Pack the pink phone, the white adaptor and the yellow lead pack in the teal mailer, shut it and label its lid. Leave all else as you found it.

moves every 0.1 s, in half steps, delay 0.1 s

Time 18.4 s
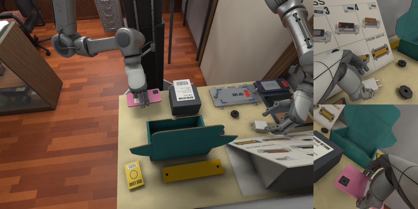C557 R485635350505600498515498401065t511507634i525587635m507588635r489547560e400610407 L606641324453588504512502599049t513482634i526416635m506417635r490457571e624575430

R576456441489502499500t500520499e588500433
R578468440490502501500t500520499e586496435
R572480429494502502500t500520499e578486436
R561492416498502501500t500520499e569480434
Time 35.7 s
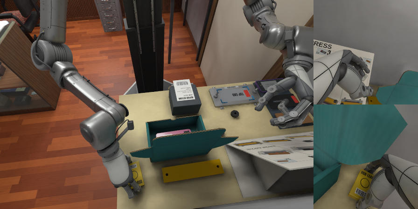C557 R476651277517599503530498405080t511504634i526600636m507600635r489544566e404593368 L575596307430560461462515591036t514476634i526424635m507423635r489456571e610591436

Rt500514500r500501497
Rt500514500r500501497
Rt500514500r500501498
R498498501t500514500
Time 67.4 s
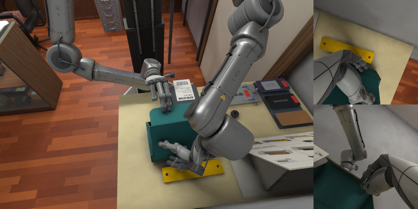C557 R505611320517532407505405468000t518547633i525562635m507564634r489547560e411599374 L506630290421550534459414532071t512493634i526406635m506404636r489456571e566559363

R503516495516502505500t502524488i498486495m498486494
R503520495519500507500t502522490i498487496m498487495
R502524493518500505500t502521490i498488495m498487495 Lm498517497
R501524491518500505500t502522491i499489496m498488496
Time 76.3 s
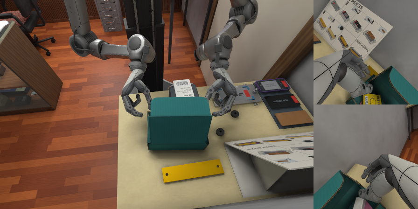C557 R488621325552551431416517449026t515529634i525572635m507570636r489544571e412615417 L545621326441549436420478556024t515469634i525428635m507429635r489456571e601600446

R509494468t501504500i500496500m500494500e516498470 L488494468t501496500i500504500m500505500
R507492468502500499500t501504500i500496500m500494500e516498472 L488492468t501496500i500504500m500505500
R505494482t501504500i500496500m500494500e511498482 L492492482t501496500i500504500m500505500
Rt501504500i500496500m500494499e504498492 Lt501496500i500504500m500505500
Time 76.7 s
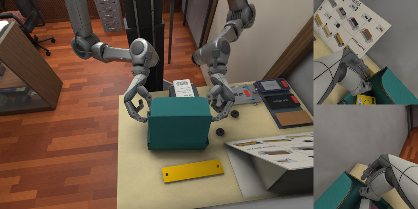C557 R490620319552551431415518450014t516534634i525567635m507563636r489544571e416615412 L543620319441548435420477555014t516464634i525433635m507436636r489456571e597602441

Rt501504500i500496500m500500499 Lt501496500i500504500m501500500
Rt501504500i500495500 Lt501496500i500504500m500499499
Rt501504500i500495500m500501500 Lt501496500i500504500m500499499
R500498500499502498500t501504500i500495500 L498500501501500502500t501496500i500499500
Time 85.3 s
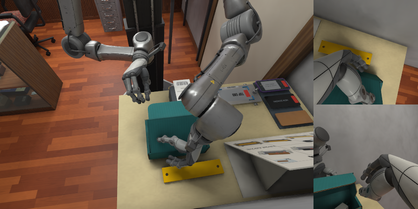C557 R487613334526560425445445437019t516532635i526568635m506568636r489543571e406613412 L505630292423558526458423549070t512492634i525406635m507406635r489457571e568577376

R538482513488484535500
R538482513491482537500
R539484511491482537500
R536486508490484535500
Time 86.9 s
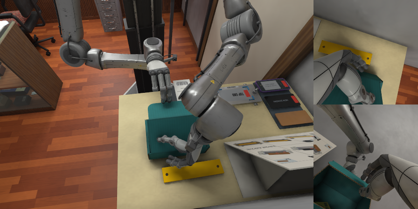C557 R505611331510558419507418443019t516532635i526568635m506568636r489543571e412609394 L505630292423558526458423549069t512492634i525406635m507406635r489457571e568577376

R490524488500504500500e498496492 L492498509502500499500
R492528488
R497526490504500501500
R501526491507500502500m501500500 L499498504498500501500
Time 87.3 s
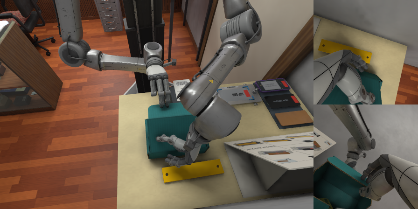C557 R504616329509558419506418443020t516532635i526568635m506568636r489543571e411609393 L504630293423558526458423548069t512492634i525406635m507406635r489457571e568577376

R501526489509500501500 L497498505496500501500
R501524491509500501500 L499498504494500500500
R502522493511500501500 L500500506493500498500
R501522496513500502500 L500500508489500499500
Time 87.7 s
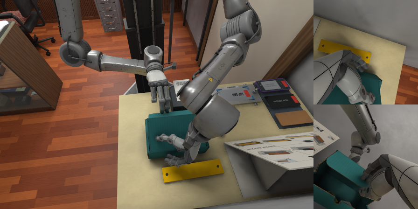C557 R504621327508563422507422438020t516532635i526568635m507569635r489543571e411609393 L504630293423559525458425551069t512492634i525406635m507406635r489457571e569578377

R500522500513500502500 L500500508487500498500
R501522502513500502500 L500500508483500499500
R501522504511500501500 L499502509482500497500
R499522504508500500500i500501501e501500497 L499502511480500498500
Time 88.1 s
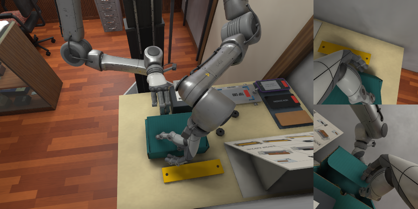C557 R504626327507570429508428431019t516532635i526567635m507568635r489543571e412610395 L504631294424562519458430558070t512492634i525406635m507406635r489457571e571582380

R500520506506500500500m499501500 L499502511483500499500
R499512503i500502501 L499502509487500500500
Lr501499501
hold
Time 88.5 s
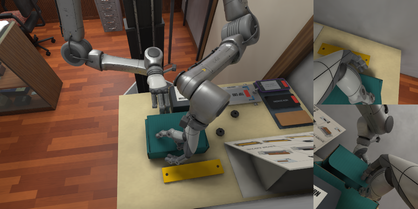C557 R504630328507572431508430429019t516532635i526568636m507567635r489543571e412610395 L504631295425565512457437565069t512492634i525406635m507406635r489457571e574586385

hold
R500504500500502500500i500501500m500503501 L498504507492504496500
R501510502 L495506512486506494500
R502508506500502500500 L496506514482506491500
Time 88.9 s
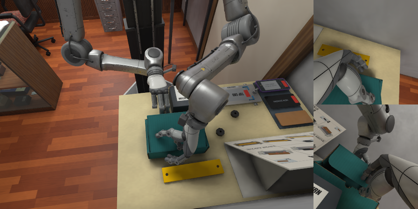C557 R504630328507572431507430429018t516532635i525568636m506566634r489543571e412610396 L504631295426566511457440568070t512492634i525406635m507406635r490456572e574586385

R500500508m500506502 L496508514482506491500
R497492516 L496510514482506491500e509510516
R493490523502498499500i500500499m501508503 L496512514480506490500
R482486531503498497500m501508503 L496512514477506488500r499501499
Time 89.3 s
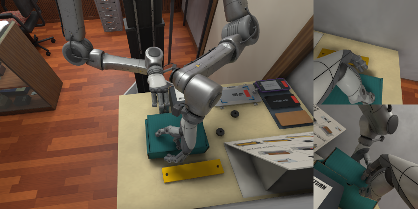C557 R504631331507572431507431428019t516532635i525568635m506567635r489543571e413611397 L503631297430571506456451575069t512491634i525406635m507406635r490456572e576588389

R473482536505496496500 L496512514477506486500
R468480537505494494500m500498499 L495508512477506486500t500501500
R463480535506494494500i500500501m500496499e449490512 L495510512477504486500t500502500
R465484528506494494500m500496499 L497510509477504488500
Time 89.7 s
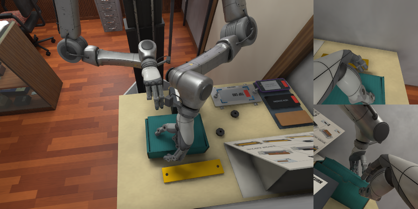C557 R499628338511574434507433426021t516532635i526569635m507571636r489543571e406610402 L503633298437577497456467583069t512491634i525406635m507406635r489457571e577591393

R471488520505496494500 L497510509480502490500
R481490512503496497500 L498508507484502490500
R488492508503498497500 L498508507487502492500
R494496506
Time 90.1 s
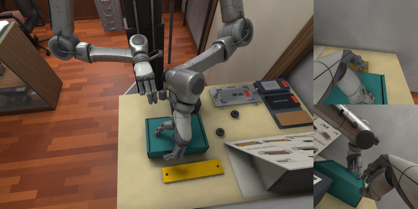C557 R493625342516576437508436424020t516532635i526569636m507569636r489543571e397608403 L502635299442581488456481588069t512492634i525406635m507406635r489457571e576595397

R497498503500500500500
hold
Lt500503501
R499498498501500497500t500503500i500497500m500497500 L503502503t500499501i500503501m500502500
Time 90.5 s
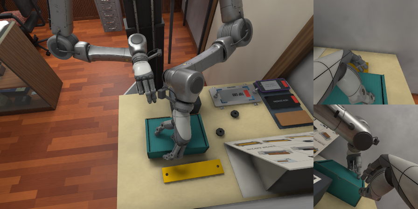C557 R493625342516576438507436423020t516532635i526569636m507569636r489543571e396608404 L502635299443581487456483588069t512491634i525406635m507406635r489457571e576595398

R496498482509500489500t501506500i500494500m500494500 L510482499t501495500i500506500m500505500
R492496463518500478500i500494500m500494500 L518458496497500497500t501491500i500509500m500509500e520484491
R491496452523500472500t501506500i500494500m500494500 L520444502489500493500t501491500i500510500m500510500e526484496
R489496453524500469500t501505500i500494500m500494500 L517452515484502488500t501491500i500511500m500511500
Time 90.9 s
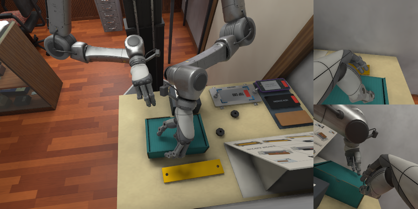C557 R492625337525579444501442418009t516538635i526563636m507563636r489543571e394607403 L505629299444581486455485588056t513485634i525414635m507413636r489457571e578594397

R488496456524498469500t501505500i500493500m500494500e473480475 L511468543476502483500t502491500i500506500m500511500
R488496456525498471500t501505499m500495499e472478471 L504480566472502477500t501492500i500505500m500505500
R490496455525500471500i499496499e476478472 L503490589469502474500t501497500i500504500m500504500
R490496455525500471500t501514495i498492497m499492496r500500498 L503492604469502474500t500498499i500502500m500503499
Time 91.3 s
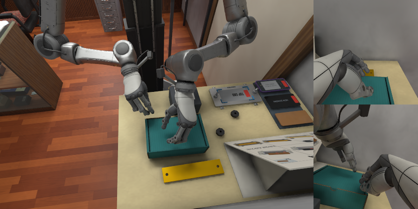C557 R491625328542581459491459409000t517544634i526556636m507556635r489543571e388603398 L507623307455585472456506589035t514475634i525423635m507424636r489457571e582596403

R488498456525500471500t503526489i496487494m498487493r500500497 L507494615471502474500t501489497i500506499m500507498r500499498e520530584
R488496456525500473500t502519493i498490496m499492496r500500497 L510494618473502473500t500499500i500501500m500499500r500500501e524524583
R488496456525500473500t500508497i499494498m500498499r500500497 L514496619475502474500m500498501e526518584
R488498456525500473500t500498500i500497499m502505503r500500497 L518498618475502474500e528514588
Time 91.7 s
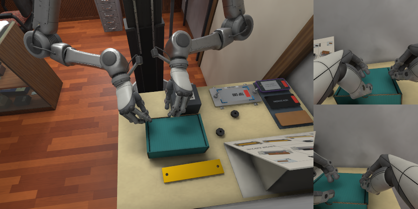C557 R489625319559577474485479404000t518549633i526557636m505548632r489543568e384598393 L510622330471584454461533586027t515470633i525427635m507427635r489457571e587602420

R488498456525500473500m501504502r500500497 L523500619477502474500i500499500e530506587
R489496459524500476500r500501497 L523504619478502476500e531500587
R492498475516500484500 L525506618480502475500e531496585
R498498492506500494500m500503502r500501500 L527512617480500475500e532490582
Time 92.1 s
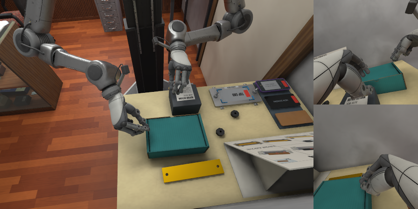C557 R487624310572568487483499401000t518547633i526557636m506550633r489544564e380593388 L515621353485579441469553579032t515473634i525426635m507425636r489457572e593604438

R500498500 L528514617479500473500e531484578
Ri500497499 L528520615478502471500e530482574
Rt500500499m500504501 L524524604476502472500e524484562
L521528581476502472500
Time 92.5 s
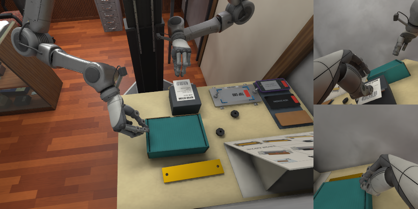C557 R487624310573567488483500401000t518547633i526556636m506550633r489545565e379592387 L522624376499570429481570569032t515473634i525425635m507425636r489457572e599601455

Rt500499499 L514532538482500476500
Rm500503502 L510536497488500481500
L503524484
Ri499498499 L502510493
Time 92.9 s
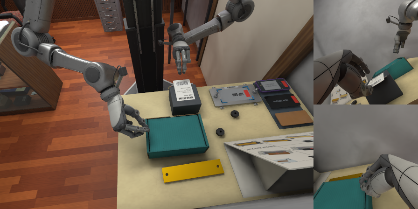C557 R487624310573567487483500401000t518545632i527555636m506553634r489545565e379592387 L525630381509560421493580560032t515473634i525425635m507425636r489457572e600600459

L501500502500500500500
Rt500502500
hold
hold
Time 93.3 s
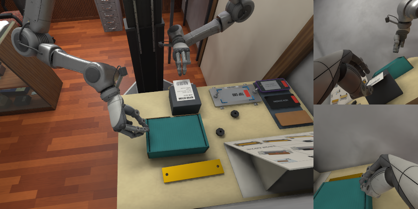C557 R487624310573567487483500401000t518545633i526555635m506553634r489545565e379592387 L525630381509560421493580560032t515473634i525425635m507425636r489457572e600601459

L502510487t501496500i500503500m500504500
L504520474t501495500i500505500m500506500
Rm500499500 L504526467t501495500m500506500
L505522469500502500500t501496500i500505500m500506500
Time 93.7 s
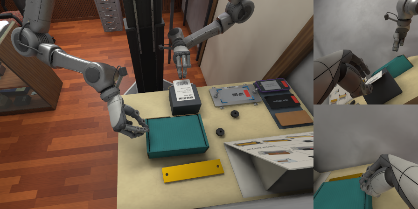C557 R487624309573567487483500401000t518545633i526555635m506554635r489545565e379592387 L525633377509560421493580560024t515470634i525429635m507430636r489457572e600601457

Rt500502500i499497500 L502514480t501496500i500505500m500506500
Lt501496500i500505500m500506500
Ri499497499 Lt501496500i500505500m500506500
Lt501496500i500505500m500506499
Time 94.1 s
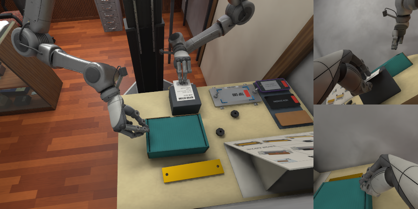C557 R487624309573567487483500401000t518545633i526555636m506553635r489545565e379592387 L526635373508560420494580560012t516465634i525435635m507437636r489457572e599601454

Lt501496500i500505500m500506499
Lt501496500i500505500m500503500
Lt501495500i500505500m500501500
Lt500498500m500502499
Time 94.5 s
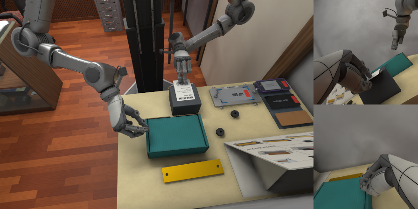C557 R487624310573567487483500401000t518545633i526555636m506553635r489545565e379592387 L526635374508560420494580560006t516462635i526441636m507440636r489457572e599601454

Lt501493497i499503498m499505497r500500499
L502498499502500499500t501492497m499506497r500500497
L501482497506500500500t501492497e508494493
L500466494509500501500t500493498m500505498r500500497e512492492
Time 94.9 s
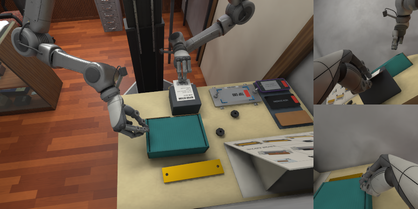C557 R487624309573567487483500401000t518545633i526555636m506553635r489545565e379592387 L526635374508561421494579560003t517460634i525442635m507441636r489457570e600601454

L501452489511500501500t500495499i499503499r500499497e513492494
L500446487513500502500t500495499i499503499m500503499e511492496
Rt501503499 L502438485513500502500t500494498i499504499r500499497e510492491
L502432480513500502500t500493498m500504498e508494485
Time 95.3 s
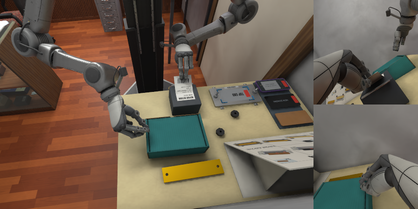C557 R487624309573567487483500401000t518545633i526555636m506553635r489545565e379592387 L526626371507568427493573568000t517457633i525443634m507444635r489456567e602599453

L503428476513500500500t500492497i499505498m500504498r500499497e504498478
L502428474513500500500t500491497m499505498e498500473
L502426474513500502500t500490496i499506498r500499498e494502466
L501430477511500503500t500488496m499506497r500499498e490504463
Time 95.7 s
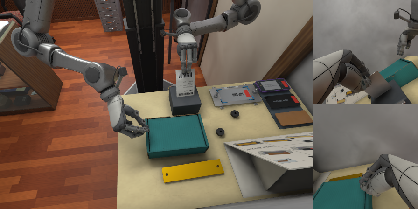C557 R487624309573567487483500401000t518545633i526555636m506553635r489545565e379592387 L527612366507575434493566575000t517457633i525444634m506445635r489455563e603599449

L502456487506500500500t500487495i499507497
L501482496t500487495i499507497r500499498
Lt500487495
Lt499487495
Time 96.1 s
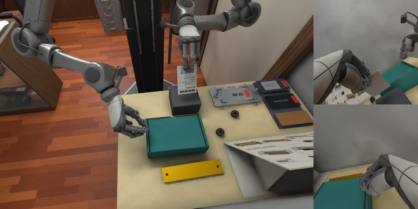C557 R487624309573567487483500401000t518545633i526555636m506553635r489545565e379592387 L527604363507578438493563578000t517457633i525444634m506445634r489454561e602599444

Lt499487495
Lt499487495
L494500489500508500500t499487495
L487500464499522498500t499487495
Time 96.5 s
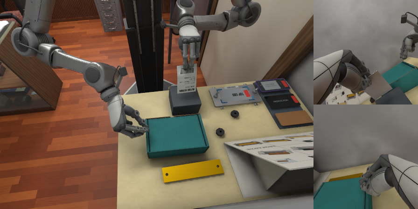C557 R487624309573567487483500401000t518545633i526555636m506553635r489545565e379592387 L527604363506578437493563577000t517457633i525444634m506445634r489453560e602599444

L483500445499532498500t499487495
L483500438499538498500t499487495e553444435
L481500439499540498500t499487495e555436434
L480498443501540497500t498487495
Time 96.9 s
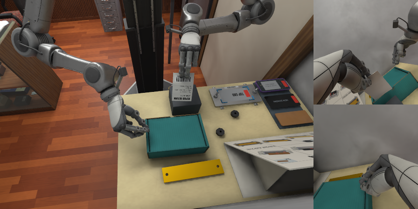C557 R487624309573567487483500401000t518545633i526555636m506553635r489545565e379592387 L522605352493578437512563577000t517457633i525444634m506445634r489453560e609592435

L481496447502540499500t498487495
L484494450502540499500t498487495
L487494452502540499500t498487496e534436449
L487494452502540499500t498487496e529440451
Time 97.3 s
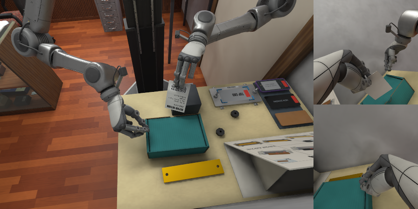C557 R487624310573567487483500401000t518545633i526555636m506553635r489545565e379592387 L518604341478578442533562571000t517457633i525444634m506445634r489453560e617580424

L489492451503540501500t498487495e520448456
L489492453503540501500t498487495e513458460
L490490455503540501500t498488495e504466461
L490492455503540501500t498488495
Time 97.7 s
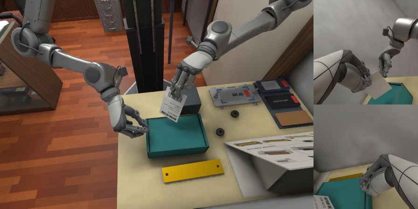C557 R487624309573567487483500401000t518545633i526555636m506553635r489545565e379592387 L514603331463579452552561560000t517456633i525444634m506445634r489453560e621570414

L492492454503540501500t497488495
L492494454503540501500t497487495
L494494454501538502500t497487496m500505498
L494496454501538502500t497487496
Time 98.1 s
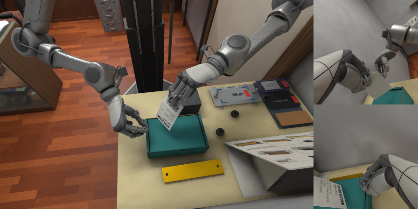C557 R487624309573567487483500401000t518545633i526555636m506553635r489545565e379592387 L512602322450580465566560544000t517456633i525444634m506445634r489453560e619566406

L493500458501538502500t497487495
L494502460501538502500t497488495
L496506466501538502500t497488495
L495508472499538504500t497488495
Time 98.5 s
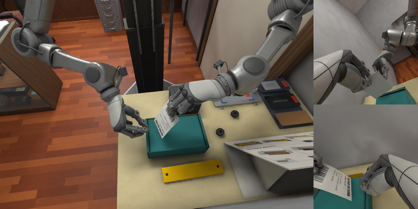C557 R487624309573567487483500401000t518545633i526555636m506553635r489545565e379592387 L510603313442579480575561525000t517456633i525444634m507445635r489453560e611567396

L496516482499534504500t497488495
L500526492499524503500t496488495
L504536499500512500500t496487495m500506497
L511542503t496487495
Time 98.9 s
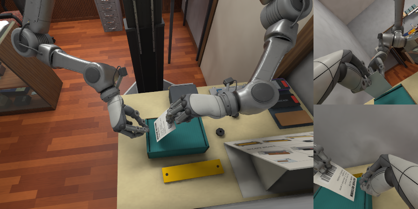C557 R487624309573567487483500401000t518545633i526555636m506553635r489545565e379592387 L510607310437577493577564508000t517457633i525444634m507445635r489453560e602567386

L521542506t496487495
L529538506499500498500t496487495
R509500503 L532538507t496486495m499506497
R523506505 L531538505t496486495
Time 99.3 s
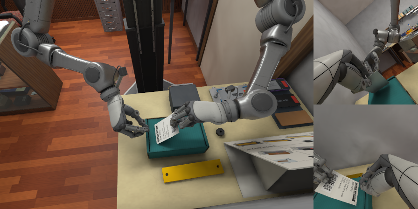C557 R487624310573567487483500401000t518545633i526555636m506553635r489545565e379592387 L515616310437577493577563508000t517458633i525444634m507445635r489453560e600570387

R535510506 L529538506t496486495
R540510506 L529540506t496486495
R540508506 L525542505t496486495
R538510507 L522542504t496487495
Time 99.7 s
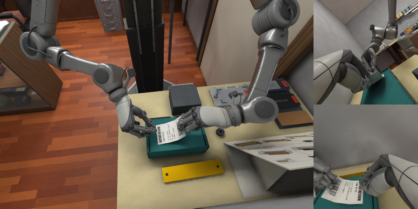C557 R494626310573567487483500401000t518545633i526555636m506553635r489545565e385596387 L521625311437578494577563508000t517457633i525444634m507445635r489453560e598573389

R529508506 L514532504t496487495
R514502504499500498500 L508516504t496487495
R503498501 Lt496487495
L499500503t496487495
